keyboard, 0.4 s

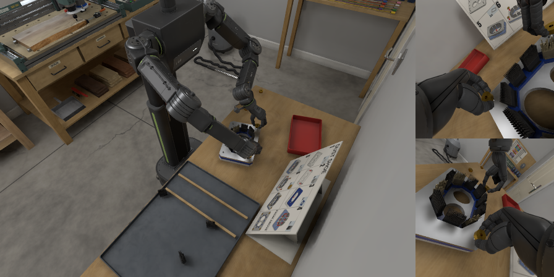R 147 958 672, 0 100 0, 58 0 82, 16, tips 14 24 104, 19 54 105, 5 51 105, -9 36 47, -18 35 43. L 203 959 854, 1 100 1, -89 0 45, 16, tips 13 -25 104, 20 -53 105, 4 -54 105, -8 -36 47, -18 -35 42. Base. Camera 1873, -4 78 63, 100 5 0

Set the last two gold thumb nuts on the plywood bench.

R> d16 r19 w56 e9 x15 L> d25 r12 w41 e6 x15
